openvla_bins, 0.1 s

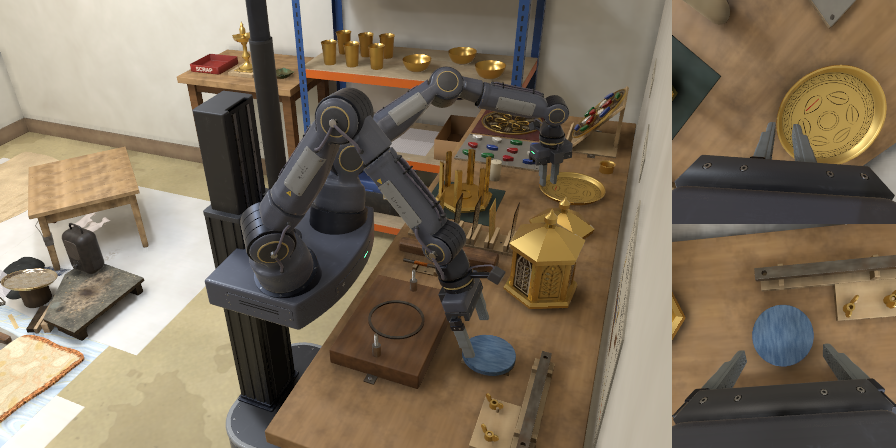R 292 226 1278, 37 85 37, -42 51 -75, 110. L 630 -129 1819, 11 83 55, 97 -22 14, 24. Base. Camera 971, -6 -84 -54

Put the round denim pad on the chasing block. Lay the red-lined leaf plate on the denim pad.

129 133 131 128 128 128 255 128 132 130 128 128 128 55 128 128 128
